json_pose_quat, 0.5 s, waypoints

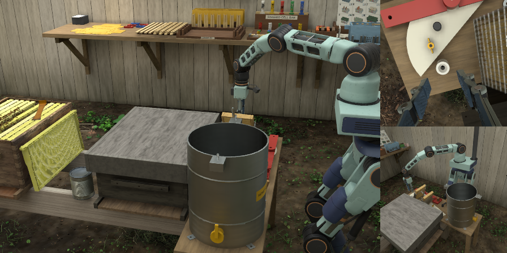R 519 -428 146, -1 1 -100, 1 100 1, 54. Base. Camera 232 1605 1000, 24 -88 -40, -97 -25 -2
{"arm": {"position": [0.519, -0.428, 0.146], "rotation": [0.005, -0.006, -1.000, -0.007], "gripper": 0.054}, "base": [0.000, 0.000, 0.000]}

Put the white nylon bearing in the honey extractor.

{"arm": {"position": [0.519, -0.429, 0.047], "rotation": [0.001, -0.006, -1.000, -0.005], "gripper": 0.053}}
